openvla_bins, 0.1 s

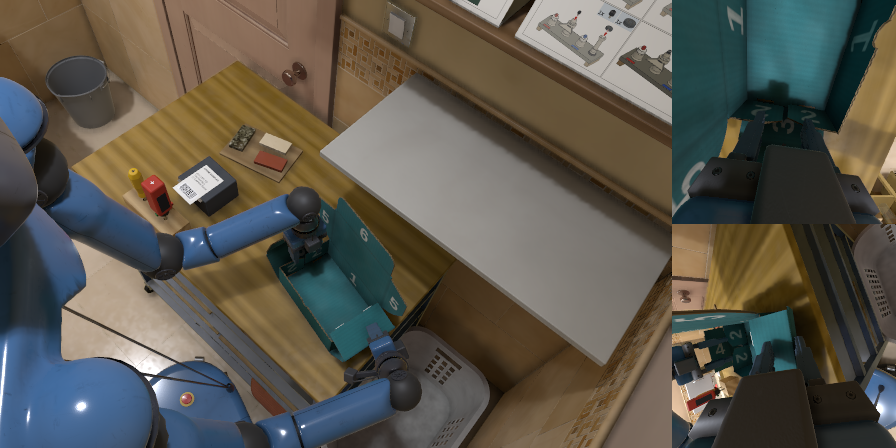R 94 263 1219, -16 -28 95, 36 88 32, 32. L -78 71 1317, -4 51 86, -84 44 -30, 52. Base. Camera 1241, 7 -52 -85

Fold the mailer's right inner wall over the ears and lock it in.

125 122 128 121 136 126 87 128 128 128 128 128 128 143 128 128 128
